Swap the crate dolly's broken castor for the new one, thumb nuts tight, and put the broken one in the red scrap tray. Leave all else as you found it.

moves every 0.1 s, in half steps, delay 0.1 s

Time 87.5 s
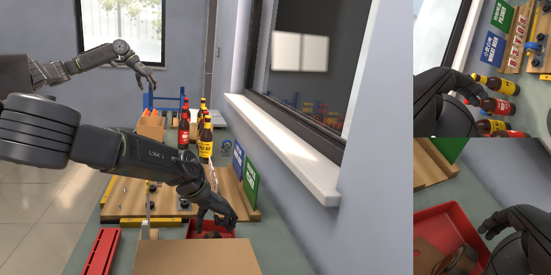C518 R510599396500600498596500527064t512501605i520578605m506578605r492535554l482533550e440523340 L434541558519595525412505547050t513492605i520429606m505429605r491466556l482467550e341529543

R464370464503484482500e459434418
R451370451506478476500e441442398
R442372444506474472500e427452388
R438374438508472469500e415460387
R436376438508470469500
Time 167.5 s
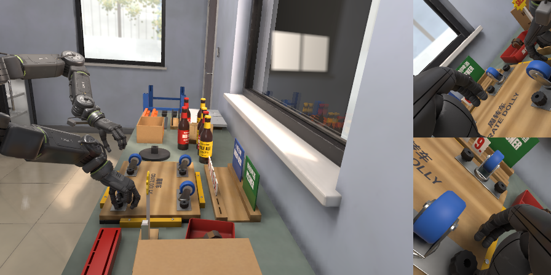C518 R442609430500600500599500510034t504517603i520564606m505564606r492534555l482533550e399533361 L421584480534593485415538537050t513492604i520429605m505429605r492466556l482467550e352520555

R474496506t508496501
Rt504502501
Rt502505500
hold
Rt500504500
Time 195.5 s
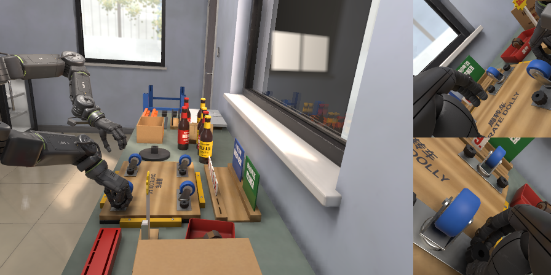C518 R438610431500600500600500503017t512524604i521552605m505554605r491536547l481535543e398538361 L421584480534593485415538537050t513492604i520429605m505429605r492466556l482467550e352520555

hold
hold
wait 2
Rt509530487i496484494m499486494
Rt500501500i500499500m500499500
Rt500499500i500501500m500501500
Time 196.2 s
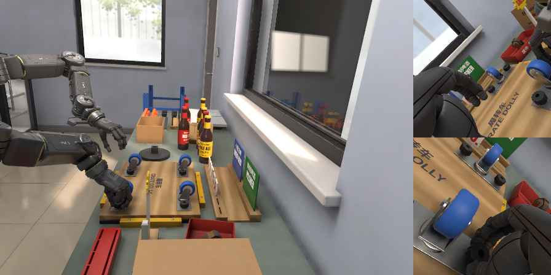C518 R438610431500600500600500500017t511523604i522553605m505554605r491536547l481535543e398538361 L421584480534593485415538537050t513492604i520429605m505429605r492466556l482467550e352520555

Rt501499500i500502500m501501500
R498498494t501499499m500502499
Rt500499499i500502500m500503500
Rt500493499i499508499m500508500r500498502l500498502
Rt501488500i500515499m500513500r501497503l500499502
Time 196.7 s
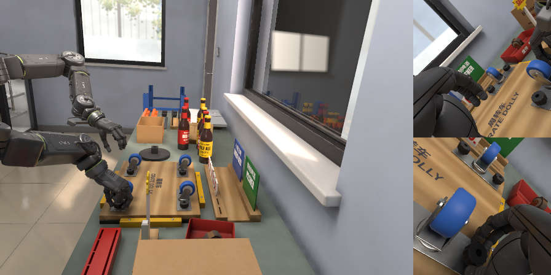C518 R438610430500600500600500499025t512520604i522557605m505557605r491536547l481535543e398538361 L421584480534593485415538537050t513492604i520429605m505429605r492466556l482467550e352520555

Rt501488501i498516500m500514501r500499505l501498505
Rt501493501i498509500m500508500r500500504l501499502
Ri498502500r500500503l501498503
Rl500499502
R498488500500496500500r500500502
R498470500500488500500r500500502e501476490
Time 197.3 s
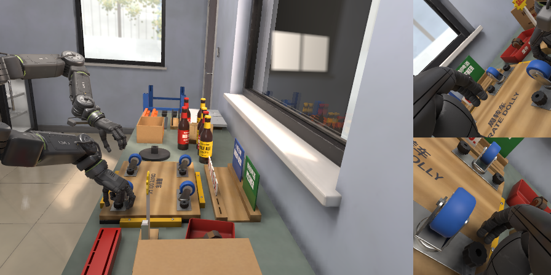C518 R438610430500600500600500499050t513508604i520571605m505571605r492534553l482532548e398538361 L421584480534593485415538537050t513492604i520429605m505429605r492466556l482467550e352520555

R498458502500468500500l501500501e498464476
R498460502500440500500e494460464
R498470502500434500500r500500501e492466464
R498482500502452498500l500501501e492478472
R500490500
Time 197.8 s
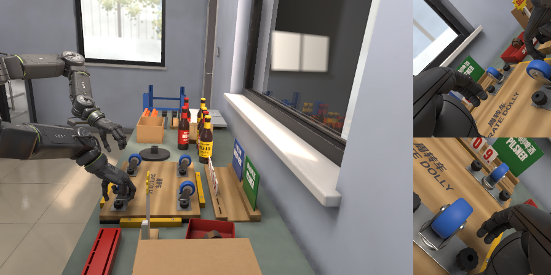C518 R438604431500600499597501524050t513508605i520571605m505571605r492534555l482532549e398532356 L421584480534593485415538537050t513492604i520429605m505429605r492466556l482467550e352520555

hold
hold
hold
hold
R498510500t500505500i500494500m500495500
R498522500
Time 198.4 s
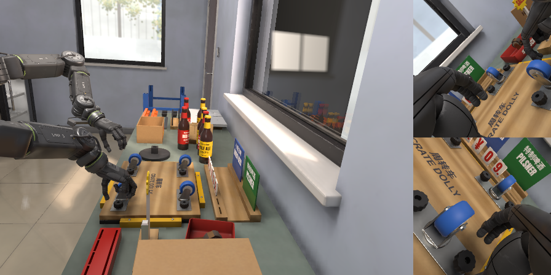C518 R438603431500600500594500534050t513508605i520571605m505571605r492534555l482533550e397531354 L421584480534593485415538537050t513492604i520429605m505429605r492466556l482467550e352520555

R496532500t500505500m500495500
R498534498t500504500i500496500m500495500
R498528498500500500500t500504500i500496500m500495500
R498518498t500504500i500496500m500495500
R498510498t500504500i500496500m500495500
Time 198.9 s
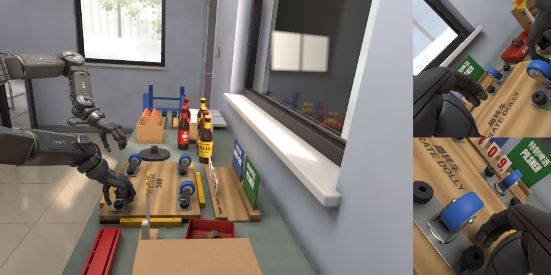C518 R438608431500600500594500534036t513514605i520563605m505563605r492534555l482533550e397535355 L421584480534593485415538537050t513492604i520429605m505429605r492466556l482467550e352520555

Rt500504500i500496500m500495500
Rt500504500i500496500m500495500
Rt500505500i500496500m500495500
R498498500t500505500i500496500m500495500
Rt500502500i500496500m501500500
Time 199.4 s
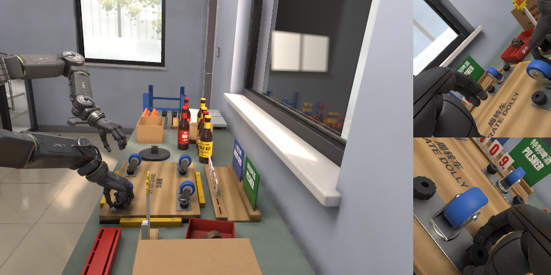C518 R438610431500600500594500534024t513520605i520557605m505556605r492534555l482533550e397535356 L421584480534593485415538537050t513492604i520429605m505429605r492466556l482467550e352520555

Rt499500500i500498501m500501500
Rt501515496i499495499m500493497r500500499l500500499
Rt503530489i498488496m499485494r500500497l500500498
Rt504531487i498487494m499484493
Rt503527489i499488495m499486494l501500498
Rt503528489i499487496m499485494r500500498l501500498
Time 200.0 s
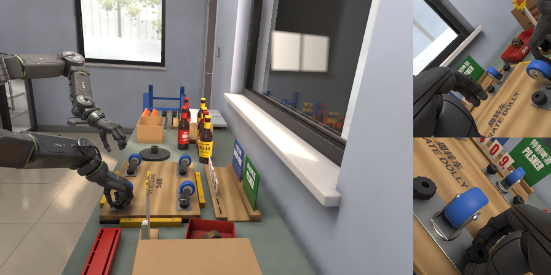C518 R438610431500600500594500534019t513523604i519555605m505555605r492534553l482533548e397535356 L421584480534593485415538537050t513492604i520429605m505429605r492466556l482467550e352520555

Rr500500498
Rr500500498l500500498
hold
Rr500500498l500500498
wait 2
R500498496500506500500r500501498l500501498
R500498496500512500500
R500498496500514500500t503530488i498487495m501485493
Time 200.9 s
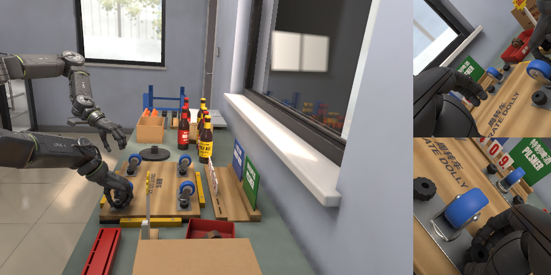C518 R438610431500600500594500533019t513523604i520554605m504554605r492534548l482534544e397535356 L421584480534593485415538537050t513492604i520429605m505429605r492466556l482467550e352520555

R500498496500514500500t503533485i497485494m501483492r500501499l500501499
R500498496500514500500t504536482i497483493m500481491
R498498496500514500500t504538480m498481490
R498498496500512500500t504535483i497485494m496482491r499501499
R498498496500512500500t504534485m496483492
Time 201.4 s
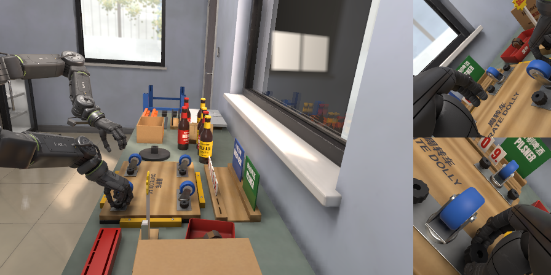C518 R438610431500600500597500524019t513523604i521553605m508555605r492535547l482535543e397537357 L421584480534593485415538537050t513492604i520429605m505429605r492466556l482467550e352520555

R500498496500512500500t505534484m498481491
R500498496500514500500t506537481i497482492m502482491r500501500
R500498496500514500500
R500498496500514500500e505498512
R498498500500512500500t504538481i498482493
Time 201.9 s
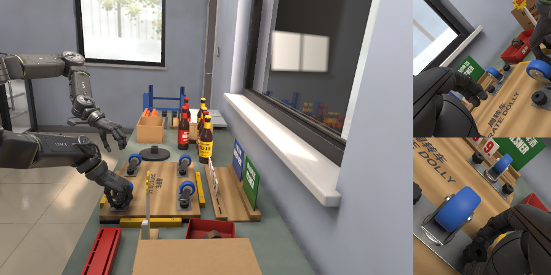C518 R438610430500600500599500515019t514522605i520554605m509554605r491536547l482535543e397538358 L421584480534593485415538537050t513492604i520429605m505429605r492466556l482467550e352520555

R496498500500512500500
R496498500500512500500
R498498500500512500500
R498498500500512500500
R498498500500512500500
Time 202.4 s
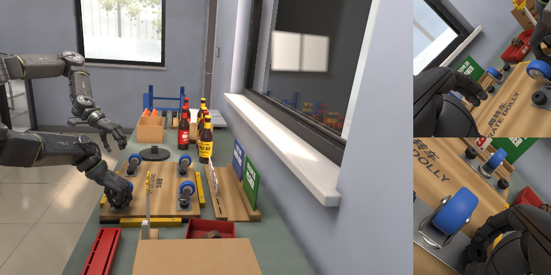C518 R438610431500600500600500506018t512523604i522554605m509554605r491536547l482535543e398537360 L421584480534593485415538537050t513492604i520429605m505429605r492466556l482467550e352520555

Rt507538480m495481490
hold
hold
hold
R498498500500504500500t509538480m495480489
R498498500500506500500
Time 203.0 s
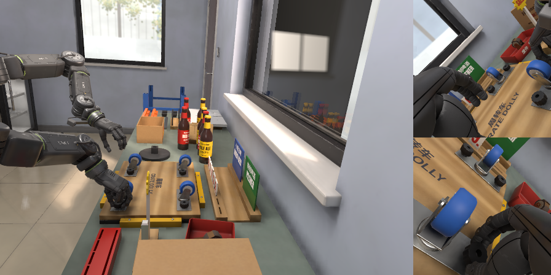C518 R438610431500600500600500502018t512523604i522554605m509554605r491536547l482535543e398538361 L421584480534593485415538537050t513492604i520429605m505429605r492466556l482467550e352520555

R498498498500510500500
R498498498500510500500i495482493m502485493
R500498498500512498500i495481492m504488494
R500498500500510498500
R500498500500508500500i496479491m501486493
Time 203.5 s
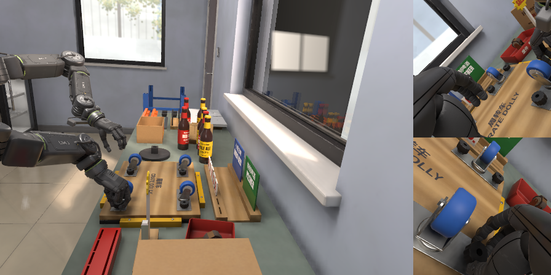C518 R438610430500600500600500497016t512524604i521555605m503551604r491536547l482535543e398539361 L421584480534593485415538537050t513492604i520429605m505429605r492466556l482467550e352520555

hold
hold
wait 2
Rt507529488i497483494m501491496
Rt502510498i499494499m501497499
Rt500499500i500501500m500501500
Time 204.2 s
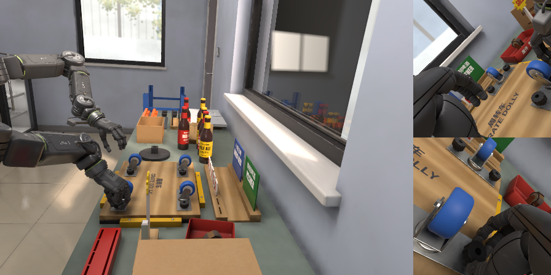C518 R438610430500600500600500493016t512524604i520556605m503549604r491536547l482535543e398539362 L421584480534593485415538537050t513492604i520429605m505429605r492466556l482467550e352520555

Rt500499500i500501500
Rt501499500i500502500m499502500
Rt501499500i500502500m500502500
Rt501495499i500506500m500507500r500499501l500500501
Rt501489499i500511500m501514500
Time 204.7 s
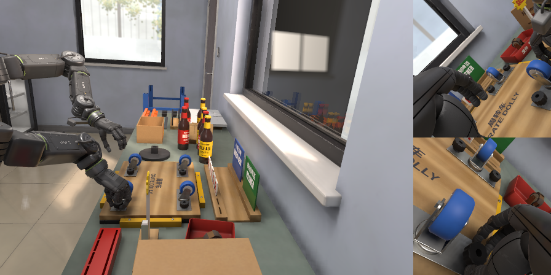C518 R438610431500600500600500493023t512520605i520558605m503553605r491536547l482535543e398539362 L421584480534593485415538537050t513492604i520429605m505429605r492466556l482467550e352520555

Rt501487500i500514500m502521500r500498505l500499503
Ri500509500m502514501r500499504l501498505
Rt500496501i499503500m502506501
Rt500499500r500500504l500500502
R498496498r500499504l500500501
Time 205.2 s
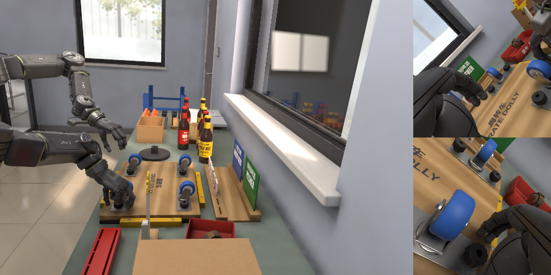C518 R438610431500600500600500493051t513507605i520571606m505572606r492534552l482533548e398539362 L421584480534593485415538537050t513492604i520429605m505429605r492466556l482467550e352520555

R498480500500490500500r500499503l500500501
R498464500500476500500
R498462500500448500500l500500501e494464462
R498470500500422500500l500500501e491458456
R498478500500404500500e487456449
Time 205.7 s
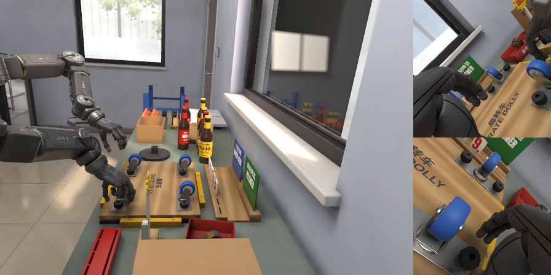C518 R438605431500600500599501510050t513508604i520571606m505571606r492533555l482533549e398536359 L421584480534593485415538537050t513492604i520429605m505429605r492466556l482467550e352520555

R498482502502402500500e487460457
R500486502502426498500l501500501e492470474
hold
hold
hold
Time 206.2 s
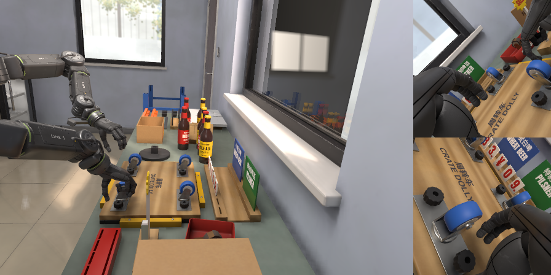C518 R438603431500600499582500558050t513508604i520571606m505571606r492533555l482533550e396529352 L421584480534593485415538537050t513492604i520429605m505429605r492466556l482467550e352520555

hold
hold
R496512498t500503500i500498499m500497499
R496524498t500506500i500496499m500495499
R496534498i500495500m500495500
R498534498500498500500t500505500i500495500m500495500
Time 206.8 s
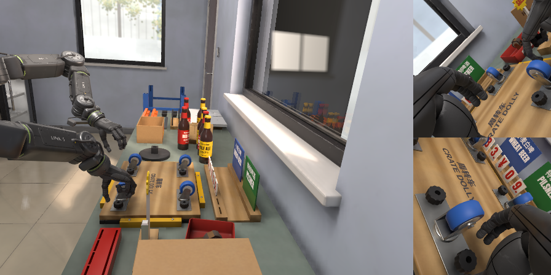C518 R438604431500600500581500558046t513510604i519569605m505569605r492533555l482533550e396530352 L421584480534593485415538537050t513492604i520429605m505429605r492466556l482467550e352520555

R498528498t500504500i500495500m500495500
R498518500t500504500i500495500m500495500
R498510500500500500500t500504500i500496500m500495500
Rt500504500i500496500m500495500
Rt500504500i500496500m500495500
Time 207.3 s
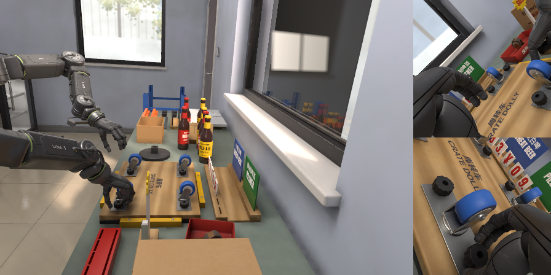C518 R438609431500600500581500559032t513517604i519561605m505561605r492533555l482533550e396533353 L421584480534593485415538537050t513492604i520429605m505429605r492466556l482467550e352520555

Rt500504500i500496500m500495500
Rt500504500i500496500m500495500
Rt499504500i500496500m500495500
Rt499499500i500496500m500501500
Ri500498500m500501499
Rt502522493i499491497m499488495r500501499l500500499
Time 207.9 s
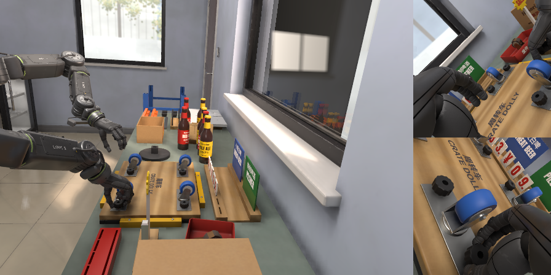C518 R438609431500600500581500559023t513520605i520555605m505556606r492533555l482533550e396533353 L421584480534593485415538537050t513492604i520429605m505429605r492466556l482467550e352520555

Rt505541480i498481492m499478490r500500498l500500498
Rt505541479i497480492m499479490r500500497
R498498498i497481492l501500498
Rr500500498l501500498
Ri497480491r500500498
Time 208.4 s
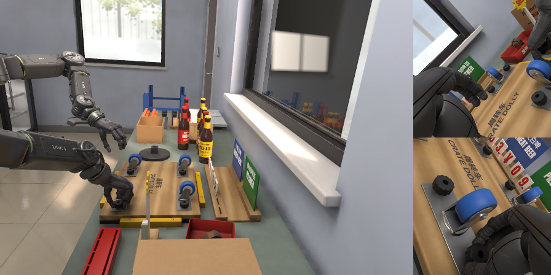C518 R438610431500600500581500559017t513523604i520554605m504553605r492533552l482533548e396533353 L421584480534593485415538537050t513492604i520429605m505429605r492466556l482467550e352520555

Rr500500498l500500498
Rr500500498l500500498
Rt506543474i500476489m499478488r500500498
Rt507547469i501474488m499476486r500501498l500500498
Rt508549464i499472486m499474484
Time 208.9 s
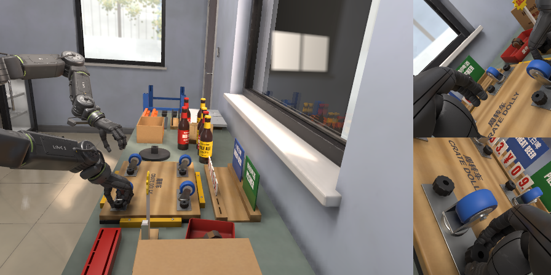C518 R438610431500600500581500559018t513523604i519554605m505553605r492533550l482533545e396533353 L421584480534593485415538537050t513492604i520429605m505429605r492466556l482467550e352520555

Rt506546469i496475488m499476486r500501498l500501498
Rt507548464i495473486m498474484
Rt507548464r500501499
Rt506546468i495474487m500475485l500501499
R498498500500506500500t504542475i496477490m499478488r499501499
R500498500500512500500t506545470i495475488m499476486r499501499
R500498498500514500500t506545470
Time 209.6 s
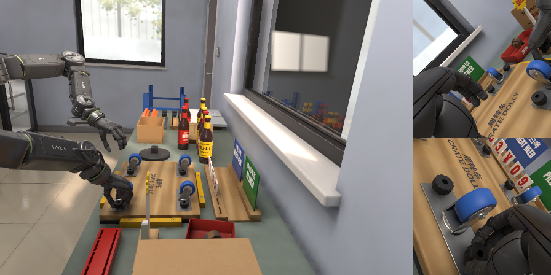C518 R438610431500600500581500558017t513524604i520554605m504553605r492535547l482535542e396533353 L421584480534593485415538537050t513492604i520429605m505429605r492466556l482467550e352520555

R500498498500514500500t504540477i498478490m499479489r500501500
R500498498500514500500t506544472i496476489m499477487
R500498498500512500500t507547466i493475487m498474484
R500498498500512500500t508549464i491476487m497473483
R500498496500512500500i494474486m498473483
